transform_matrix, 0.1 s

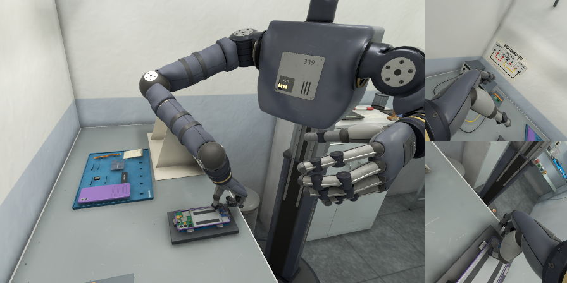R 320 -58 22, 18 -4 -98, -94 27 -19, 9, tips 18 30 105, 18 64 108, 6 44 74, -10 40 66, -22 39 60. L 469 201 385, 35 -88 -32, -93 -37 -1, 96, tips 15 12 123, 21 -106 124, 4 -106 125, -13 -107 122, -28 -104 102. Base. Camera 805 311 555, -67 -60 -45, -69 73 5
right matrix: -0.272 -0.945 0.183 0.320 -0.962 0.270 -0.041 -0.058 -0.011 -0.187 -0.982 0.022; gripper: 0.009; thumb: 0.018 0.030 0.105; index: 0.018 0.064 0.108; middle: 0.006 0.044 0.074; ring: -0.010 0.040 0.066; little: -0.022 0.039 0.060
left matrix: 0.110 -0.929 0.354 0.469 -0.304 -0.370 -0.878 0.201 0.946 -0.012 -0.323 0.385; gripper: 0.096; thumb: 0.015 0.012 0.123; index: 0.021 -0.106 0.124; middle: 0.004 -0.106 0.125; ring: -0.013 -0.107 0.122; little: -0.028 -0.104 0.102
base: 0.000 0.000 0.000

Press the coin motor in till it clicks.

right matrix: -0.270 -0.948 0.170 0.319 -0.963 0.267 -0.042 -0.059 -0.005 -0.175 -0.984 0.013; gripper: 0.013; thumb: 0.016 0.026 0.111; ring: -0.010 0.040 0.065; little: -0.021 0.039 0.060
left matrix: 0.111 -0.929 0.354 0.471 -0.304 -0.370 -0.878 0.201 0.946 -0.010 -0.324 0.385
